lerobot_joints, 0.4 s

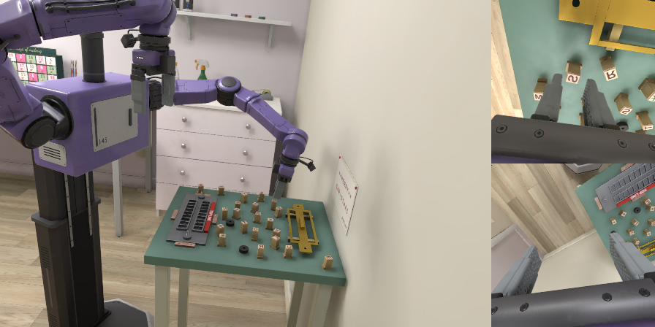R joints 158 38 59 99 98 125 -173, 392 -163 452, 0 0 -100, 0 100 0, 94. L joints 102 39 53 65 92 91 8, 581 323 69, -16 -5 -98, 32 -95 0, 31. Torso joints 830. Base. Camera 906 -857 666, -34 86 -38, 91 40 10
{"right_j1.pos": 158.3, "right_j2.pos": 38.2, "right_j3.pos": 59.3, "right_j4.pos": 99.4, "right_j5.pos": 97.6, "right_j6.pos": 125.1, "right_j7.pos": -172.5, "right_grip.pos": 100, "left_j1.pos": 102.1, "left_j2.pos": 38.9, "left_j3.pos": 52.6, "left_j4.pos": 65.2, "left_j5.pos": 91.7, "left_j6.pos": 90.6, "left_j7.pos": 8.4, "left_grip.pos": 33, "t1.pos": 830.4, "forward.pos": 0.0, "left.pos": 0.0, "turn_left.pos": 0.0}

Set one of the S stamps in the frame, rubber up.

{"right_j1.pos": 158.3, "right_j2.pos": 38.2, "right_j3.pos": 59.4, "right_j4.pos": 99.4, "right_j5.pos": 97.6, "right_j6.pos": 125.1, "right_j7.pos": -172.5, "right_grip.pos": 100, "left_j1.pos": 97.6, "left_j2.pos": 38.5, "left_j3.pos": 53.3, "left_j4.pos": 64.2, "left_j5.pos": 92.3, "left_j6.pos": 86.2, "left_j7.pos": 11.0, "left_grip.pos": 33, "t1.pos": 830.5, "forward.pos": -0.1, "left.pos": 0.0, "turn_left.pos": 0.0}
